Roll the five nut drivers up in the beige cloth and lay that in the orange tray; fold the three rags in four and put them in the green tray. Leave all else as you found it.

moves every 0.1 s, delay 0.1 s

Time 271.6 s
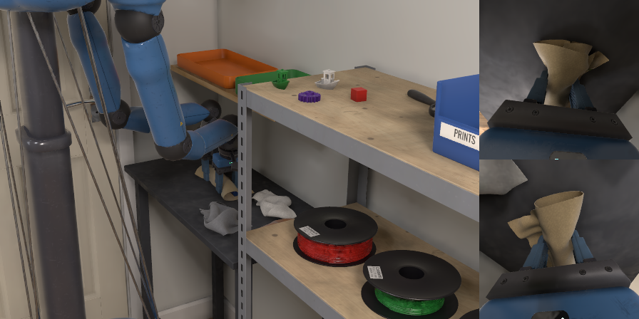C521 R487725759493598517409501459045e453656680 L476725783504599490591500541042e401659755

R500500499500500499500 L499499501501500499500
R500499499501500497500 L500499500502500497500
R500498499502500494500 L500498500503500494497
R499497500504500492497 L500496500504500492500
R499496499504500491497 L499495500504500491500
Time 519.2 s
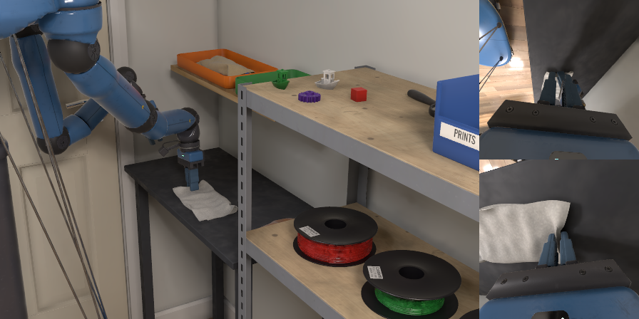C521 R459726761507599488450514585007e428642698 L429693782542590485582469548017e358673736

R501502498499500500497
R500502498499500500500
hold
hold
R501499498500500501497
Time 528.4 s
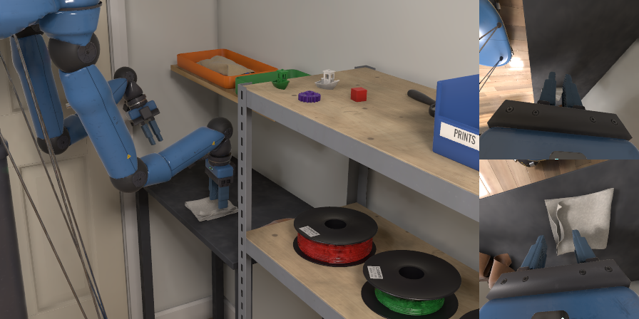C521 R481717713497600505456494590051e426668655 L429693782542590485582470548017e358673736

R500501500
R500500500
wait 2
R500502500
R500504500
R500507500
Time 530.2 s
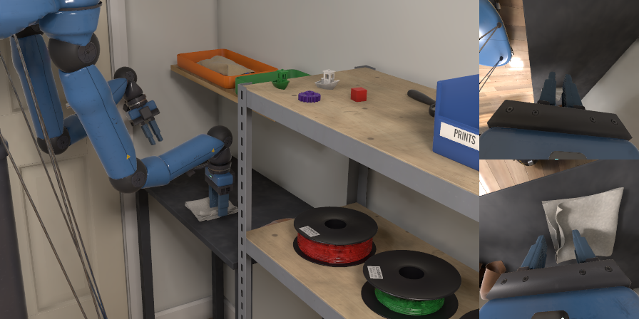C521 R481723713497600505456494590051e426668654 L429693782542590485582470548017e358673736

R499505500
R500505499
R500504500
R500503500
hold
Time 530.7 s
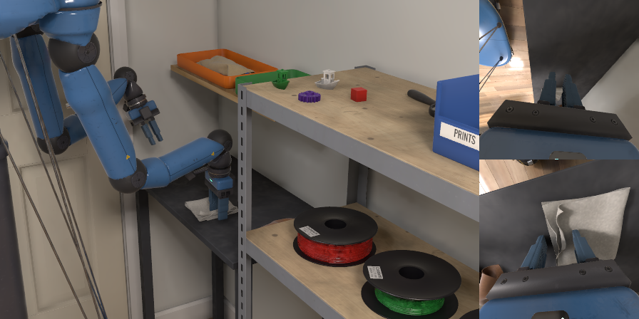C521 R481725713497600505456494590051e426668654 L429693782542590485582470548017e358673736

hold
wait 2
R500501500
R500502500
R500502500
R500503500
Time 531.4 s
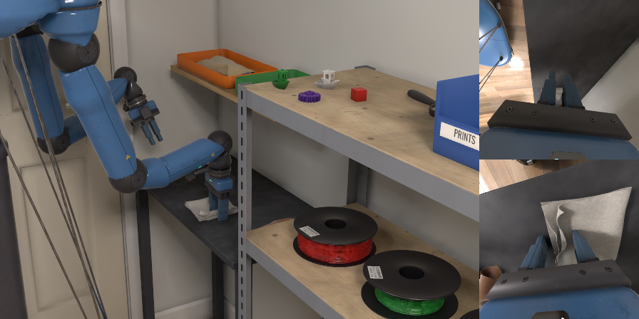C521 R481726713497600505456494590051e426668654 L429693782542590485582469548017e358673736

hold
R500502500
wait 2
R500502500500500500497
R499502501
R499502501501500500500
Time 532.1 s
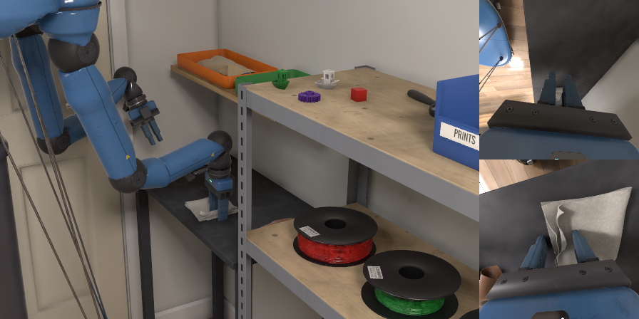C521 R481726713497600505456495590051e426668654 L429693782542590485582469548017e358673736

R499502501
R499502502
R499502502501500500497 L500500500
R499502502
R499502502500500501497
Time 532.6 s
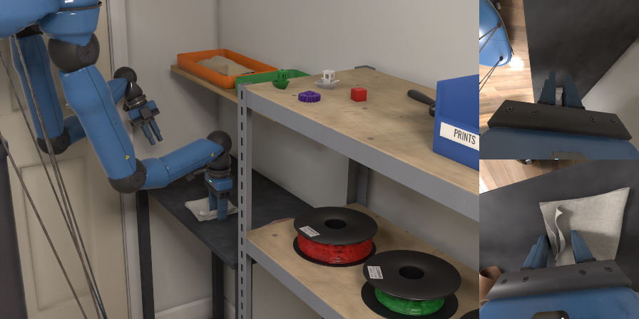C521 R481726714498600506456494589045e425668654 L429693782542590485582469548017e358673736

hold
R499502502501500500497
R498502502
R498502502501500500497
R498502502501500501500
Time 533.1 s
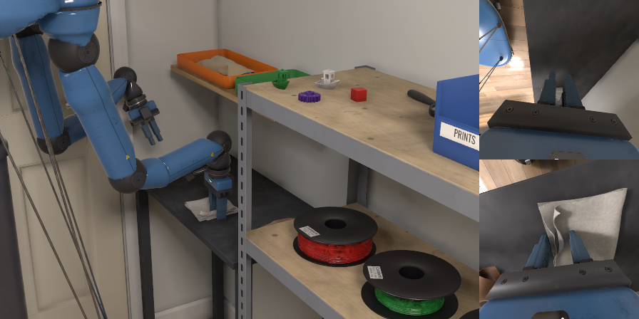C521 R480726714497600507456493589037e425668654 L429693782542590485582470548017e357673736

R499502502501500501497
R499502502
R499501502501500500497
R499501503
R499502502501500501497
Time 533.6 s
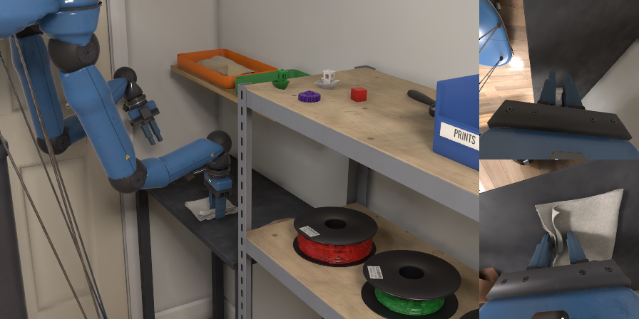C521 R480726715497600508456492589032e425668654 L429693782542590485582470548017e357673736

R499502502
R499502502501500500497
hold
R499502502501500501497
R498502502
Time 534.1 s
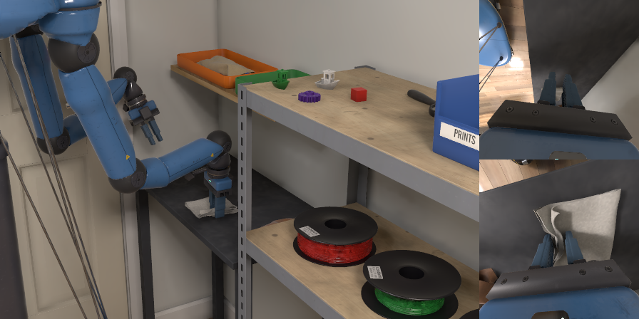C521 R480726716496600509456490589024e426668655 L429693782542590485582469548017e357673736

R499502502501500500497
R499502502502500500500
R499502502502500501497
R498502502
R499501502501500501497
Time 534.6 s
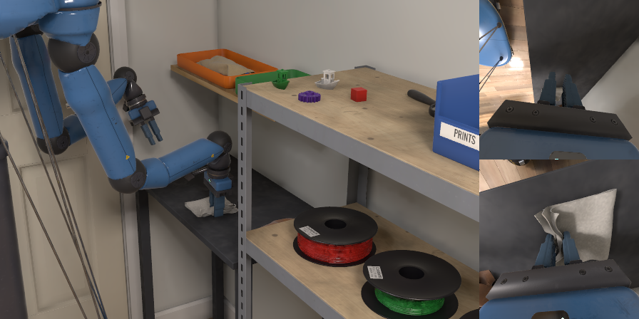C521 R479726716495599511456488589019e425668654 L429693782542590485582469548017e357673736

R499501502
R499502502502500501497
R498501502
R498501501502500501497
R499501501502500501500
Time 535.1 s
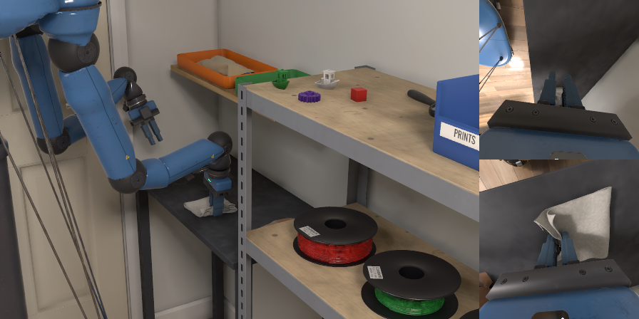C521 R479726717493599514456485589012e425668654 L429693782542590485582469548017e357673736

R500502501502500501497
R500502500502500501500
R500502500503500501497
R500502500503500501500
R500502499501500501500
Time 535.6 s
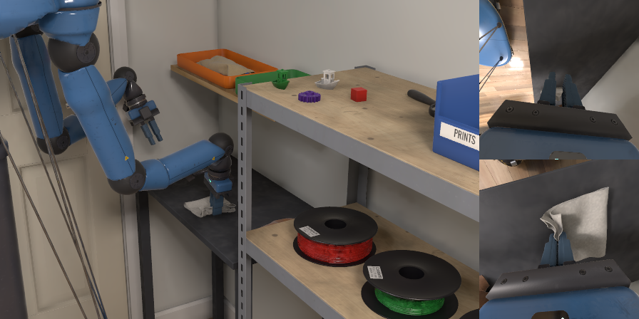C521 R479726718492598519456480588006e425669653 L429693782542590485582469548017e357673736

hold
hold
R499500500499500500497
R499497501
R499493502498500499500
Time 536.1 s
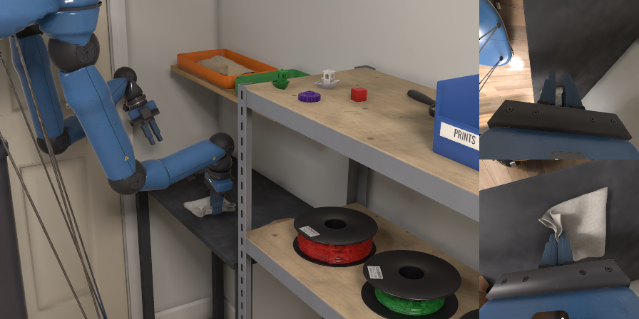C521 R479725718491598518456480588005e425669653 L429693782542590485582470548017e357673736

R498489502497501498500
R498485503497503498500
R498484503498505498505
R498484503499507497500
R498484502500509497500
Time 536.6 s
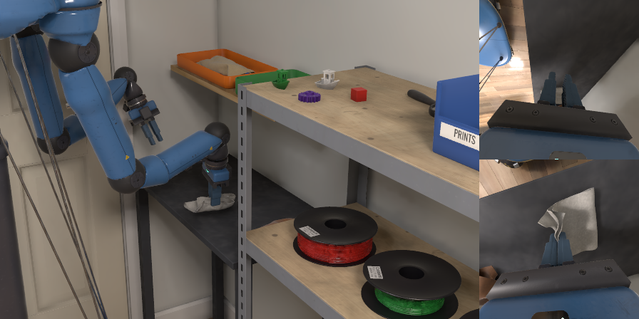C521 R478717719497599514462486591005e424669654 L429693782542590485582470548017e357673736

R498485502501510497500
R498486503502510497500
R498486503502511497500
R498486502502511498500
R499486501502512498500
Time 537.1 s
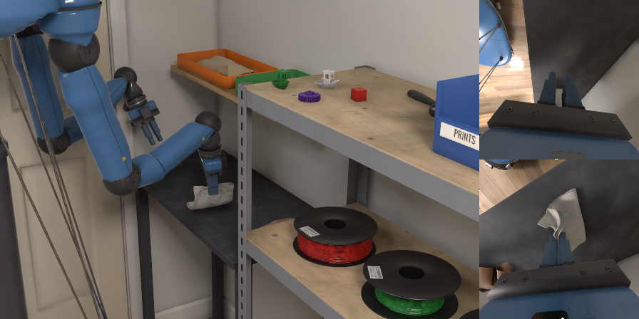C521 R477709721505598517481484597005e422669653 L429693782542590485582470548017e357673736

R500488500503512497500
R500490499504513498500
R501491497504514499500
R502492496505515499500
R502494495505516499500
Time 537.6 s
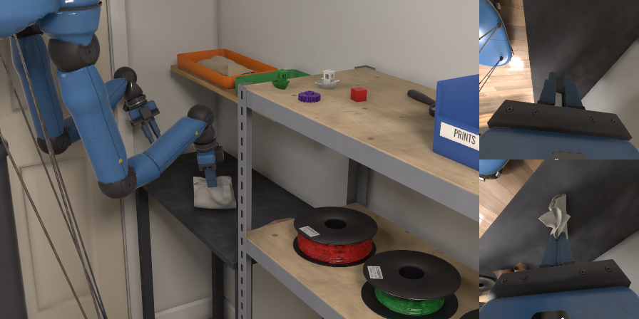C521 R477703720514597522506477597005e419671650 L429693782542590485582470548017e357673736

R503494495505516499500
R503493495506515499500
R502494494506515499500
R503494495505516499500
R503493495505516499500
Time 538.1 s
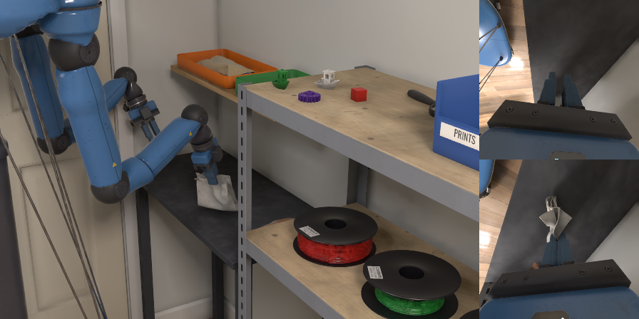C521 R479700717523594526534467588005e415672646 L429693782542590485582470548017e357673736

R502493495505515499500
R502494494505515499500
R503494494506516499500
R503493494506516499500
R503493494505515499500
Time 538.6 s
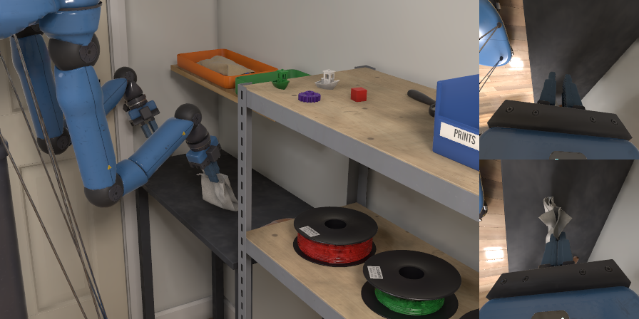C521 R480696714533590528558458570005e412673642 L429693782542590485582470548017e357673736

R502494494505515499500
R503493494505515499500
R503494495505514499500
R502495495504512499500
R501497496503508499500
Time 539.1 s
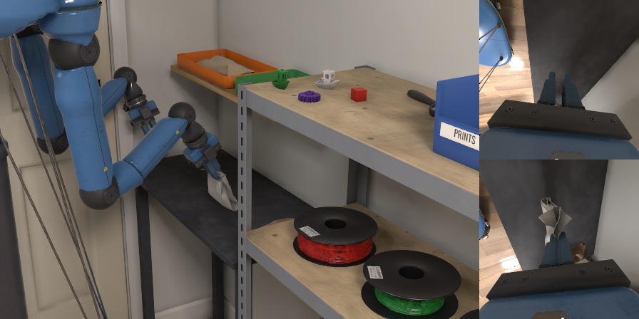C521 R482693710541587526573451548005e409673640 L429693782542590485582470548017e357673736

R501498498502505499500
hold
hold
hold
hold
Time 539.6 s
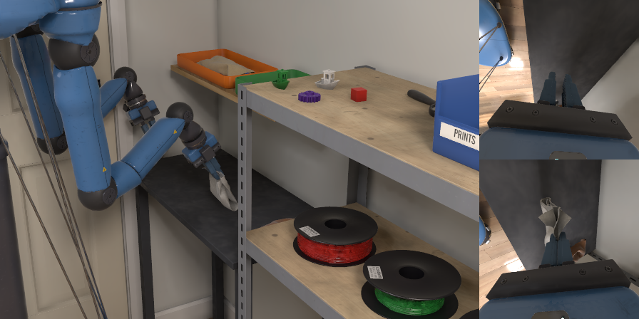C521 R482693710543587525575450544005e409673639 L429693782542590485582470548017e357673736

hold
R500498500 L500498500
R500494500e501495501 L500494500e500495500
R500488500e500488500 L500488500e500488500
R499482500e500482500 L500483500e499482499
R499478499e501480501 L500478499e500480500
R500474499e502480502 L499474499e501480502
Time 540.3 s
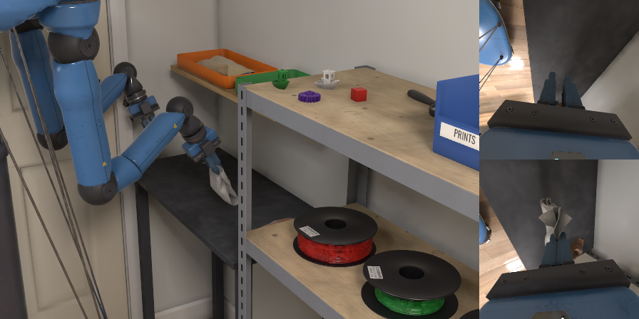C521 R482686710543587525575450544005e409666639 L430686782542590485582469548017e358666736

R500476500e502480502 L500476500e501480501
R500480500e501480501 L500480501e500480500
R500481500e500480500 L500481500e500480500
R500480500e500480500 L500480500e500480500
R500481500e500480500 L500481500e500480500
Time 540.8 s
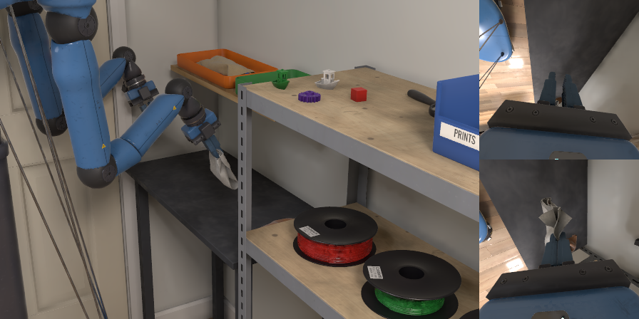C521 R482674710543587525575450544005e409655640 L429674782542590485582470548017e358654736

R500481500e500480500 L500481500e500480500
R499480500e500480500 L500480500e499480500
R499480500e500480500 L500480500e500480500
R500480499e500480500 L500479500e500480500
R500481499e500480500 L500480500e499480499
